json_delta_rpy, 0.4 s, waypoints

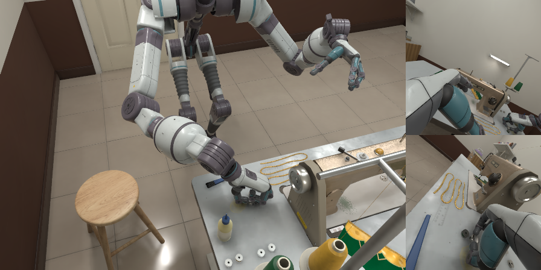R 944 -79 4, 19 -1 -98, 34 94 6, 8, tips 24 37 133, 27 75 135, 9 55 79. L 675 320 245, 45 -76 -46, -89 -44 -15, 119, tips 21 13 152, 30 -130 154, 6 -130 154. Camera 1367 -375 847, -66 20 -72, 29 96 0

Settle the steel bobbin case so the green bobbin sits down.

{"right": {"position": {"x": -11.0, "y": 5.2, "z": 8.0}, "rotation": {"roll": 6.1, "pitch": 16.2, "yaw": 0.9}, "grip": 0.00, "thumb": {"thumb_x": 0.9, "thumb_y": 8.0, "thumb_z": -2.1}, "index": {"index_x": 2.0, "index_y": -7.9, "index_z": -3.0}, "middle": {"middle_x": 0.0, "middle_y": 0.1, "middle_z": 0.0}}, "left": {"position": {"x": 0.0, "y": 0.0, "z": -0.2}}}
